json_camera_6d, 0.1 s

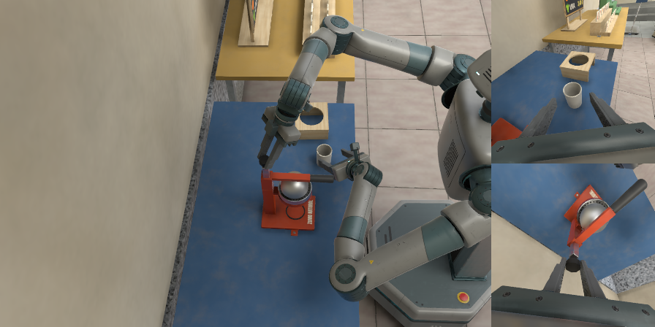R 62 -11 1501, -29 70 65, 48 70 -53, 34. L 316 -22 1757, -26 -24 94, 91 -39 15, 82. Base. Camera 1581, -10 -55 -83
{"right": {"position": [0.062, -0.011, 1.501], "rotation": [0.830, -0.157, 0.536, 0.476, 0.699, -0.533], "gripper": 0.034}, "left": {"position": [0.316, -0.022, 1.757], "rotation": [-0.333, -0.888, -0.316, 0.907, -0.393, 0.149], "gripper": 0.082}, "base": [0.000, 0.000, 0.000]}

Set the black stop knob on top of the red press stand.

{"right": {"position": [0.061, -0.010, 1.501], "rotation": [0.830, -0.156, 0.536, 0.476, 0.699, -0.533], "gripper": 0.048}, "left": {"position": [0.316, -0.022, 1.757], "rotation": [-0.333, -0.889, -0.316, 0.907, -0.393, 0.149], "gripper": 0.082}, "base": [0.000, 0.000, 0.000]}
